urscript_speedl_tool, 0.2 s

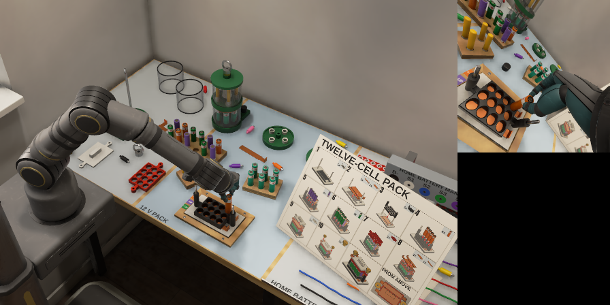R 4 1118 988, 0 100 0, 56 0 83, 7, tips 13 26 104, 13 53 105, 5 37 56. Base. Camera 2029, 0 69 72, 100 0 0

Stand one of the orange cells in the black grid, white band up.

speedl(in_tool([-0.001, 0.002, 0.026, 0.00, 0.00, 0.00]), a=5)
rq_move(255)
set_thumb([0.000, 0.000, 0.000])
set_index([0.000, 0.000, 0.000])
set_middle([0.000, 0.000, 0.000])
set_base([0.000, 0.000, 0.00])
